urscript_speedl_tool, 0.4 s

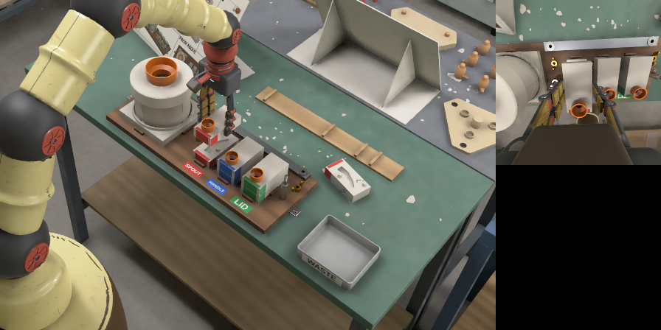R -1 1204 1203, 0 100 0, 75 0 -66, 55. Camera 1316, 5 75 66, 100 -6 0

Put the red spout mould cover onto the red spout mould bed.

speedl(in_tool([0.001, -0.003, 0.009, 0.00, 0.00, 0.00]), a=5)
rq_move(168)
